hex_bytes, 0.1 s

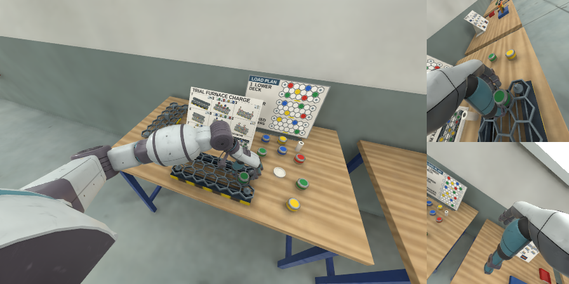R 769 55 179, 0 100 0, 34 0 94, 119, tips 21 -14 152, 30 130 154, 6 130 155. L 141 588 364, 0 100 0, -100 0 0, 56, tips 21 -20 154, 34 -96 155, 9 -96 155. Base. Head 20 46. Camera 674, 0 72 69, 100 0 0

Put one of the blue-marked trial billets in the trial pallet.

80080080080080080000080080080080080080080080080078F78A76C8037FF7C47EB8018298008007D88007FF7D7800800800800800800
